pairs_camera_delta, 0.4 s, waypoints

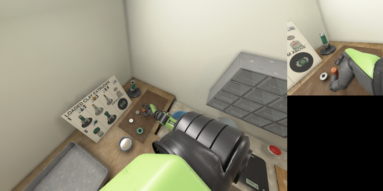R 3 126 793, -72 32 62, 18 -77 61, 22, tips 16 21 106, 17 73 107, 6 43 74, -10 40 66. Base. Head -38 52. Camera 754, 0 -62 -78

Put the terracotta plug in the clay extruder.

position x=-6 y=+3 z=+5 rotation rx=+0.0 ry=+0.1 rz=+0.0 grip=-6 thumb thumb_x=+0 thumb_y=+2 thumb_z=+0 index index_x=+0 index_y=-4 index_z=-1 middle middle_x=+0 middle_y=+0 middle_z=-1 ring ring_x=+0 ring_y=+0 ring_z=+0 | base forward=+0 left=+0 turn_left=+0.0 | head pan=+0.4 tilt=-0.3
